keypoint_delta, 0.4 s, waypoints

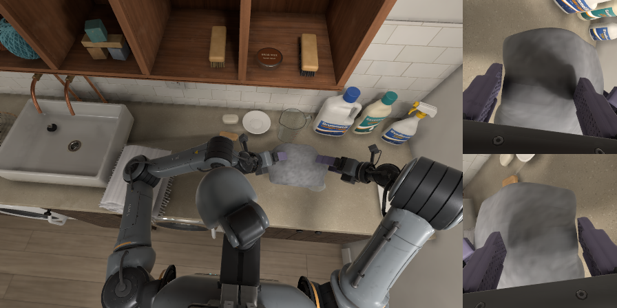R 343 765 340, -55 66 51, 73 68 -8, 80. L 152 767 360, 64 66 40, 73 -68 -7, 80. Base. Camera 1026, 0 90 44, 100 0 0

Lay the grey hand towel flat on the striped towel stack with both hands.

R495501501501499499492496501 L504500499499498498509495498 B499507500
